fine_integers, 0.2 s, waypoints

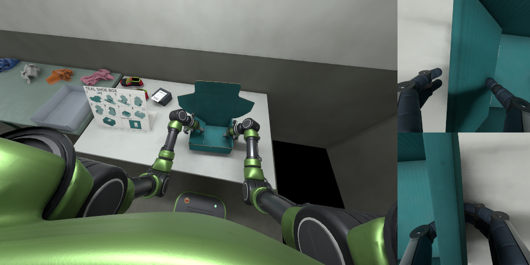R 574 -130 809, 18 0 -98, 9 -100 2, 7, tips 0 -17 143, 12 8 145, -12 7 146. L 548 127 856, 18 -1 -98, 7 -100 2, 80, tips 0 49 146, 12 -48 146, -12 -48 147. Base. Camera 95 11 1648, 50 9 -86, 18 -98 0
57423,-12987,80919,31154,1454,2751,746,0,-1678,14330,1151,842,14490,-1152,715,14582,54784,12704,85635,31141,1075,2816,7991,0,4932,14560,1152,-4763,14642,-1151,-4777,14677,0,0,0

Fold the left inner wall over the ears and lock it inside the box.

57233,-12855,79750,31054,1383,2672,520,0,-1680,14245,1151,671,14483,-1152,479,14455,54967,13253,82522,31294,1061,2702,7913,0,4758,14572,1151,-4736,14588,-1152,-4714,14631,24,-28,3
